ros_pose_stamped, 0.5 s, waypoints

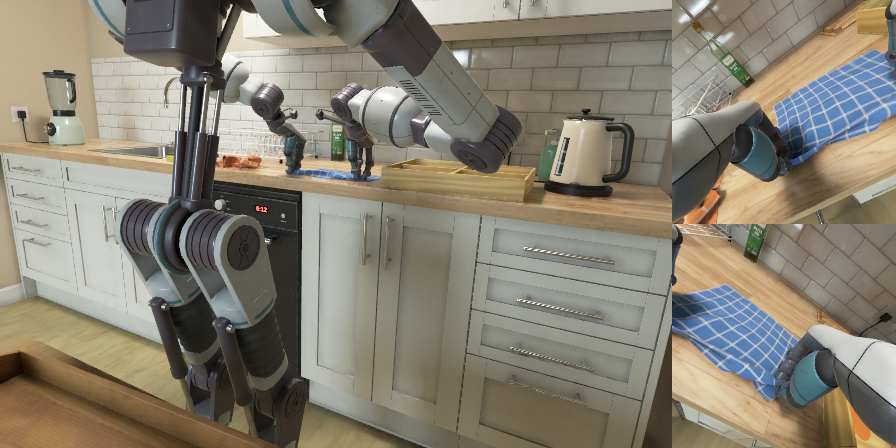R 605 -24 931, 1 -1 -100, 100 -1 1, 0, tips 22 47 152, 32 66 154, 5 67 154. L 606 226 931, 1 1 -100, -100 0 -1, 0, tips 20 -47 153, 30 -63 155, 6 -63 154. Base. Camera -654 -606 1128, 86 45 -25, 47 -88 3
right_pose: {position: {x: 0.6047, y: -0.0241, z: 0.9311}, orientation: {x: 0.711, y: 0.703, z: 0.000, w: 0.005}}
right_gripper: {position: 0.0000}
right_thumb: {thumb_x: 0.0224, thumb_y: 0.0471, thumb_z: 0.1521}
right_index: {index_x: 0.0317, index_y: 0.0663, index_z: 0.1545}
right_middle: {middle_x: 0.0054, middle_y: 0.0671, middle_z: 0.1538}
left_pose: {position: {x: 0.6058, y: 0.2257, z: 0.9311}, orientation: {x: -0.707, y: 0.707, z: 0.002, w: 0.006}}
left_gripper: {position: 0.0000}
left_thumb: {thumb_x: 0.0198, thumb_y: -0.0470, thumb_z: 0.1534}
left_index: {index_x: 0.0299, index_y: -0.0634, index_z: 0.1551}
left_middle: {middle_x: 0.0058, middle_y: -0.0633, middle_z: 0.1540}
base: {forward: 0.0000, left: 0.0000, turn_left: 0.000}

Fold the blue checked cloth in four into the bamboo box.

right_pose: {position: {x: 0.6040, y: -0.0242, z: 0.9287}, orientation: {x: 0.711, y: 0.703, z: -0.001, w: 0.005}}
right_gripper: {position: 0.0130}
right_thumb: {thumb_x: 0.0218, thumb_y: 0.0351, thumb_z: 0.1521}
right_index: {index_x: 0.0299, index_y: 0.0828, index_z: 0.1550}
right_middle: {middle_x: 0.0055, middle_y: 0.0852, middle_z: 0.1548}
left_pose: {position: {x: 0.6052, y: 0.2258, z: 0.9290}, orientation: {x: -0.707, y: 0.707, z: 0.002, w: 0.006}}
left_gripper: {position: 0.0020}
left_thumb: {thumb_x: 0.0219, thumb_y: -0.0421, thumb_z: 0.1519}
left_index: {index_x: 0.0301, index_y: -0.0759, index_z: 0.1556}
left_middle: {middle_x: 0.0057, middle_y: -0.0804, middle_z: 0.1546}
base: {forward: -0.0001, left: 0.0001, turn_left: 0.000}
